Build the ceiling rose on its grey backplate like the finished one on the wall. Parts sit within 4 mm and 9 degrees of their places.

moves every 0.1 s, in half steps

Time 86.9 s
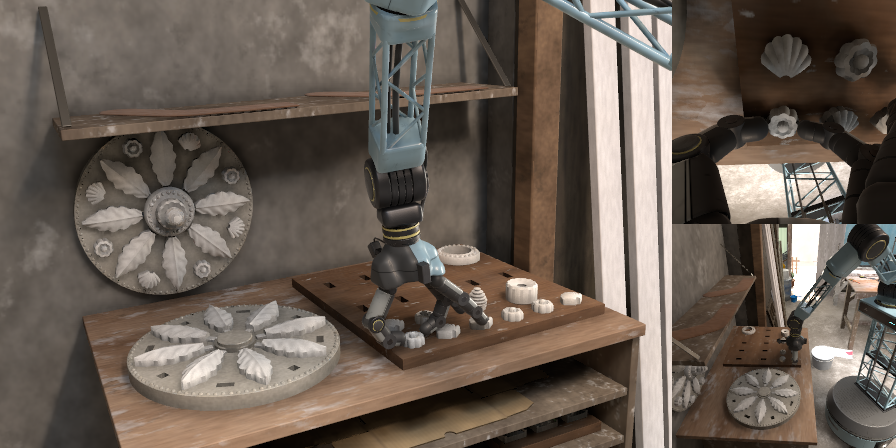C515 R529627525509599505589490545030t500471658i530618663m500525660r470618662e534463457

R500474500i500492506m500494498r500492506
R500468500t500505498i500492505m500493497r500492505
R500470500498500499500t500506498i500492505m500492497r500492505
R500480500i500492505m500491497r500492505
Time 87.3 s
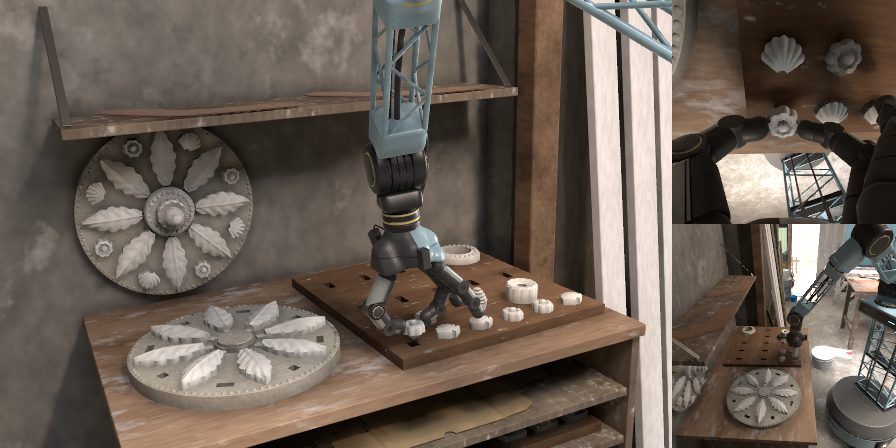C515 R529621525509599504589490545030t500471658i530607670m500525660r470607670e535460455

Rt500507497i500492505m500490496r500492505
Ri500492504r500492505
hold
R499498502i500495502r500496502
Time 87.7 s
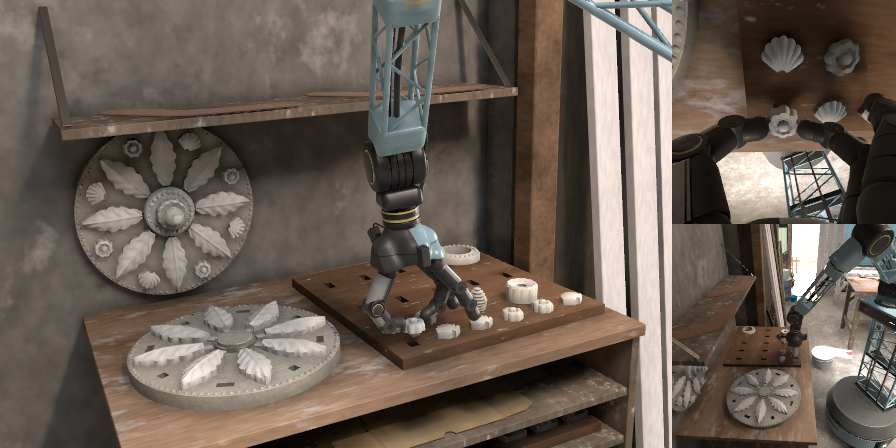C515 R529621525510599504589490545030t500471658i530598675m500525660r470599675e536459454

R494490503
R486480509499496502500
R466478521499492502500i500498501r500498500
R444480538497488501500
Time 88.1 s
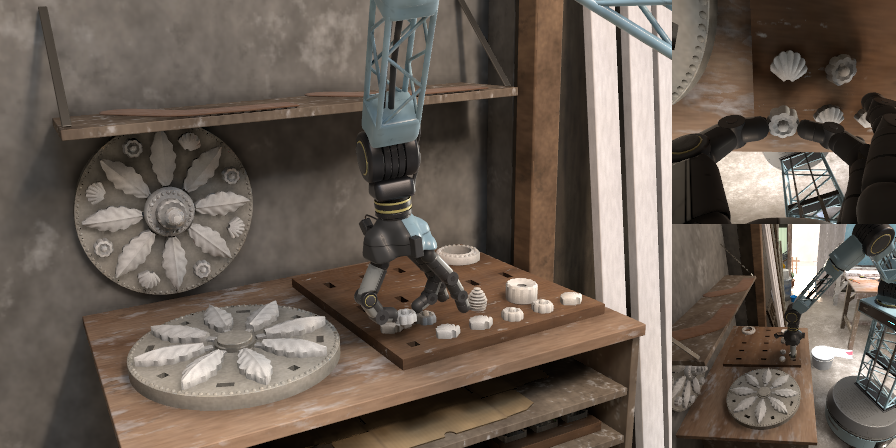C515 R524617528509600504587491548030t500471658i530596676m500525660r470596676e536459454

R414486552497482501500
R398488564496478503500r500499501
R390488571496476503500e478552533
R389490572498476504500e478558538
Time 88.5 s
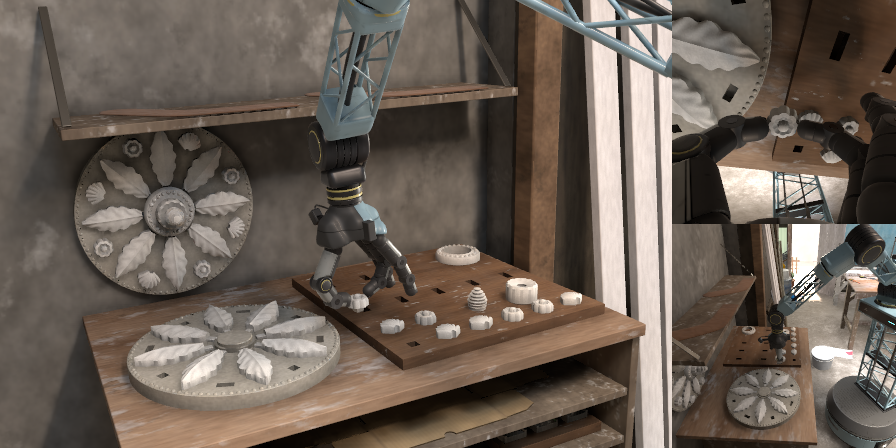C515 R503614541508600502578492562030t500471658i530595676m500525660r470595676e532467459

R386498569498476504500e479564543
R392506567498476504500e483570552
R409522560498480504500e485574553
R427534547498484504500e489572546
